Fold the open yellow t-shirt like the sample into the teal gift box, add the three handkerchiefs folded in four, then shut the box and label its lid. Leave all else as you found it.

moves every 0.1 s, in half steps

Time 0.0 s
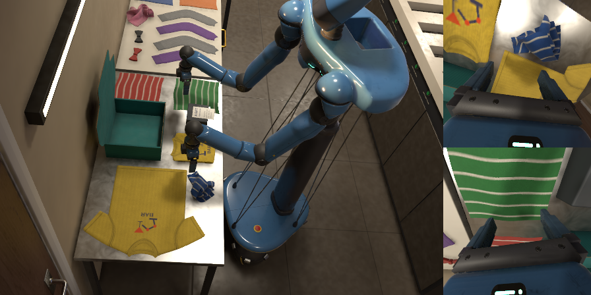C551 R500892654500600500522500402094e574848626 L513880521500600500522500402094e589844513

R500500500500500500460 L500500500500500500460
R503494491500504500460 L503500495500496500460
R508486476498510500460 L510500486500490502460
R515476457496518503462 L518502475503480504460
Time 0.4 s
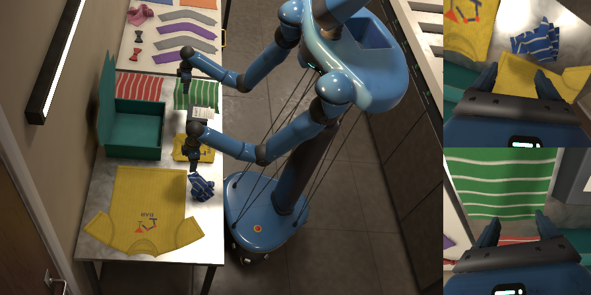C551 R501891650500600499517499401066e575848625 L514880519499600500527501404070e590845512

R518468440496526503500 L524504463503474504472
R520468431496530503500 L527506459503470504500
R520474429496532503500 L527506457503468504500
R520484431496532501500 L525504459503468504500
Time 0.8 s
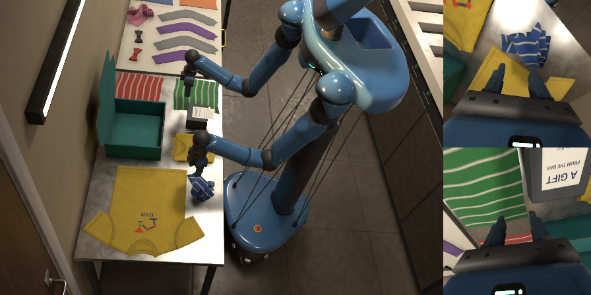C551 R506884635497600497493497400050e581851620 L520881510496600502549504413050e597848509

R518492432494532501500 L525504459501470504500
R518496432494530503500 L525506459501470504500
R520498431496530503500 L527506459503468504500
R520498431496532501500 L527506459503468504500
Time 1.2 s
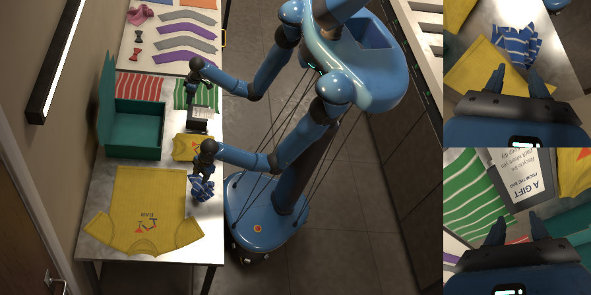C551 R510883620494600496470494405050e587853616 L525882501492600503568507427050e604851507

R520498431494532501500 L527504459503470504500
R520498431494530503500 L525504459503470504500
R518498432494530503500 L525506459503468504500
R520498431494532503500 L525506457501468504500
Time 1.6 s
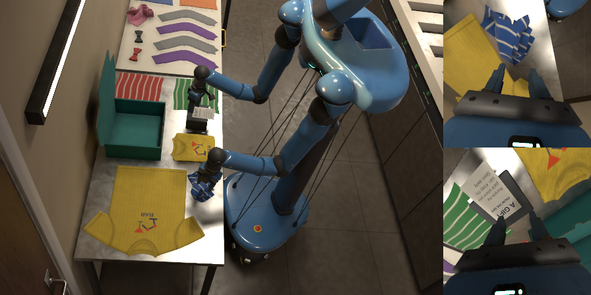C551 R514883605491599494448490415050e593854613 L531883491489599503583511446050e611852505

R520498431494532503500 L527506457501470504500
R520498431494530503500 L527504459503470504500
R518498432496530503500 L527504459503468504500
R519500434496532501500 L525506459501468504500
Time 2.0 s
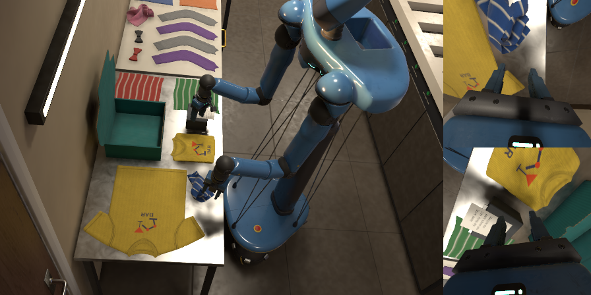C551 R519883590487599494430487430050e598854612 L537885482485599501593514467050e617853505

R518500432494532501500 L525506459501470504500
R518498432494530503500 L525504457503470504500
R520498431494530503500 L527506457503468504500
R521498433494532503500 L527504459503468504500
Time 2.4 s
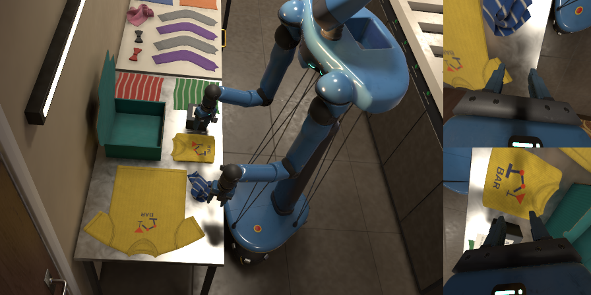C551 R523883575484599494416483449050e600854611 L543886473482598499598517491050e621854505

R521500433494532503500 L527504459501470504500
R518500432494530503500 L527506457501470504500
R518498432496530501500 L527506457503468504500
R516498442496528501500 L522504464502472502500
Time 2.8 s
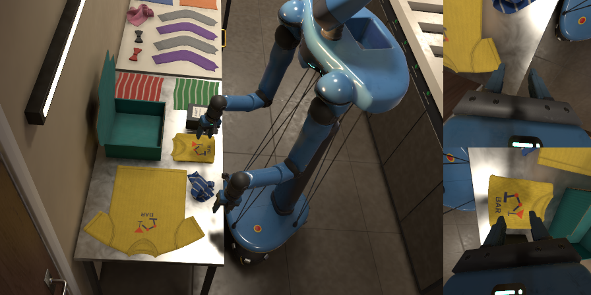C551 R528882560481598495406480471050e598854608 L549887464480598497597520514050e625854506

R513500457496520503500 L518504473500480502500
R508500474496512501500 L511502484500488502500
R504498489
R502500498500500500500
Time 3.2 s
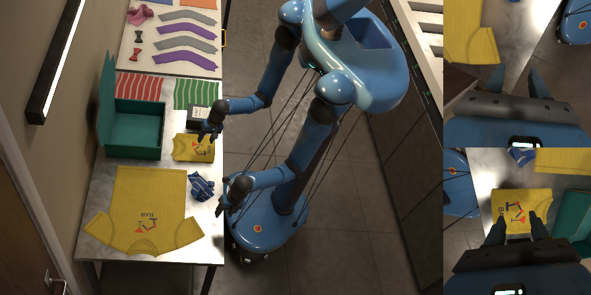C551 R529882555480598495405479478050e598854606 L551887461479598496595521522050e626854506

R500500500
R500500502500500500500
B502502499
B507507495
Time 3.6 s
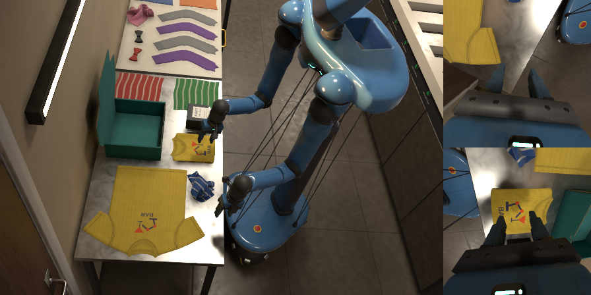C551 R529882555480598495405479479050e598854606 L550887460479598496595521521050e626854506

L500500498 B513514491
B519521487
B525527483
B531532480
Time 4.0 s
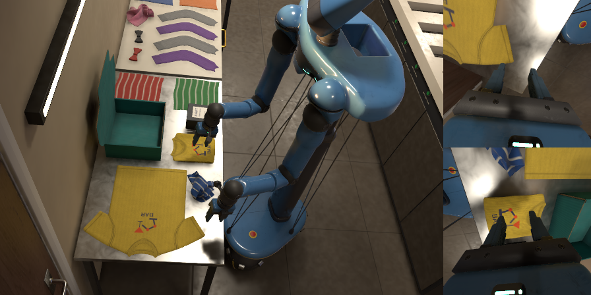C551 R522882548479598496404479483050e593854598 L539887453479598496596521517050e617854496

B534535478
B537537475
B538539474
B538539474
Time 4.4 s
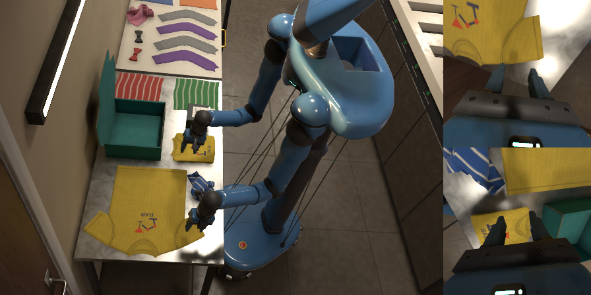C551 R508883537479598498403479490050e584854582 L518887441479598498597521510050e600854478

B536538475
B534535477
B530532480
B526527483
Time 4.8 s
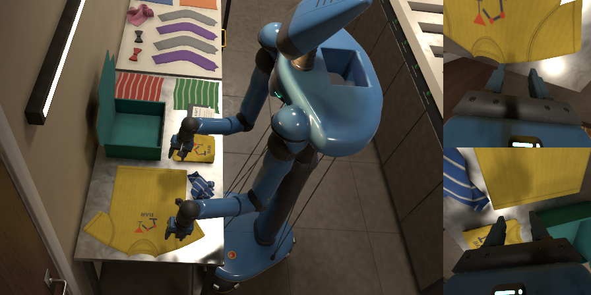C551 R495883528479598499402479497050e573854567 L498888431479598500598521503050e582854463

B520521486
B514514490
B507507495
hold
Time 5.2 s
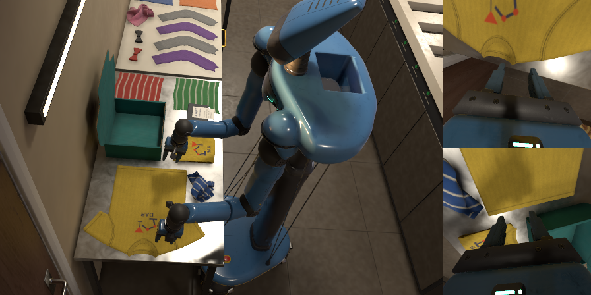C551 R490883525479598500402479499050e568854561 L491888428479598500598521501050e574854456

hold
hold
hold
hold
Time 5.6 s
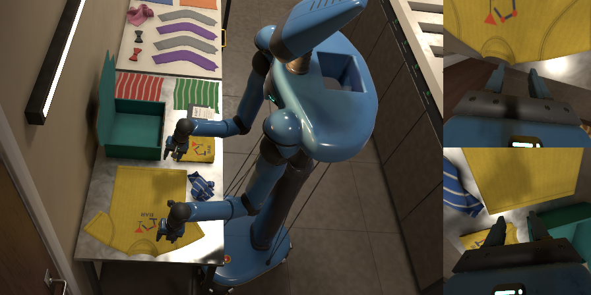C551 R491882526479598500402479499050e569854561 L492887429479598500598521501050e574854457

E502500
E519501
E547502
E577503
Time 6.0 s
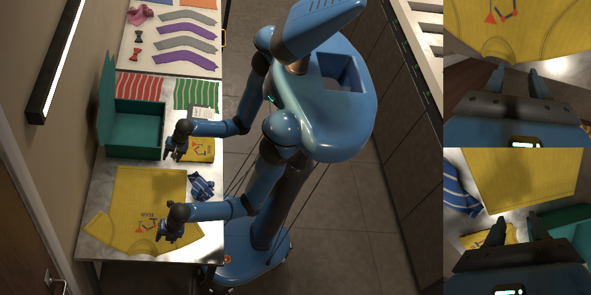C551 R491883526479598500402479499050e569854561 L491887428479598500598521501050e574854457

E593503
E588503
E562502
hold
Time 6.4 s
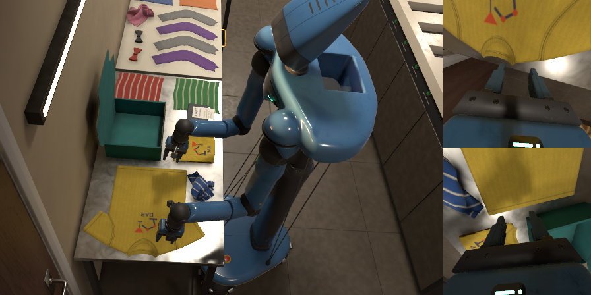C551 R491883525479598500402479499050e569854561 L491887428479598500598521501050e574854457

hold
hold
hold
hold
hold
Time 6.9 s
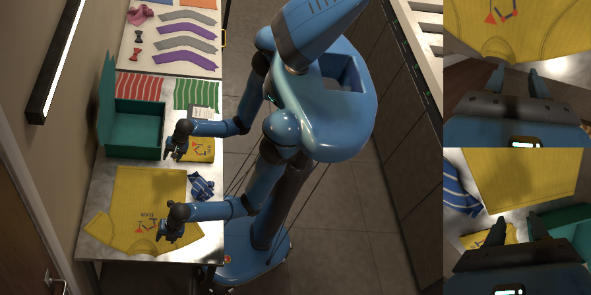C551 R491883526479598500402479499050e569854561 L491887428479598500598521501050e574854457

R500518500500500496500 L500514502500500496500
R500538502501500494500 L500530504501500494500
R500556502499500490500 L500544504499500490500
R502568502499500486500 L499554506499500486500
